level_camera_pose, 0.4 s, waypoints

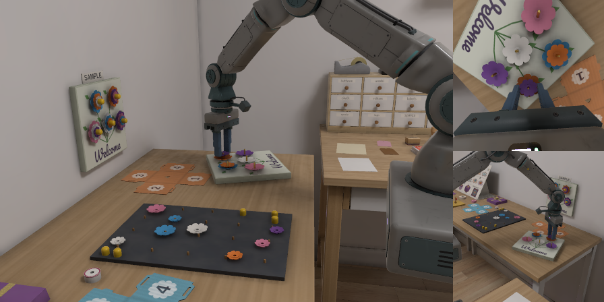R -19 325 1106, -1 100 1, -59 0 -81, 36. Base. Camera 1175, -1 28 96, 100 2 0
R495581527499600501441500419036 B500500500

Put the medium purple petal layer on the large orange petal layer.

R495583527499600501441500419045
